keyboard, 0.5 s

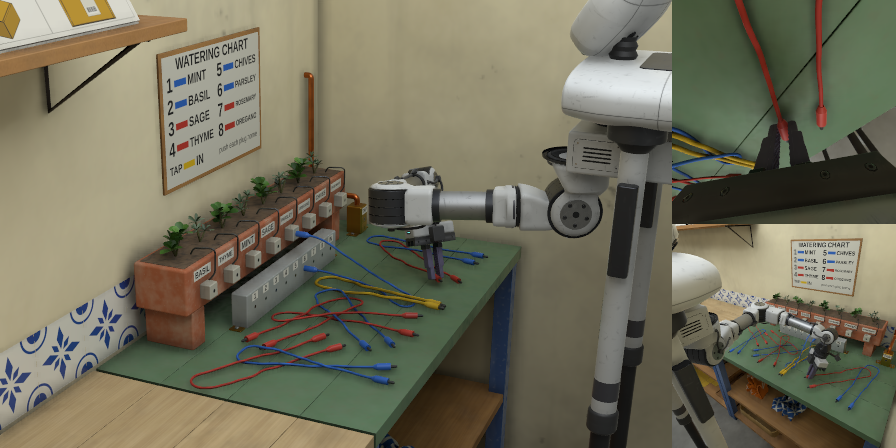R 244 900 2259, 15 93 -32, 90 0 43, 13. Base. Camera 928, 0 33 95, 100 -1 0

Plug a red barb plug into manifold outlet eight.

> a11 r106 w1 i1 q33 j1 x12
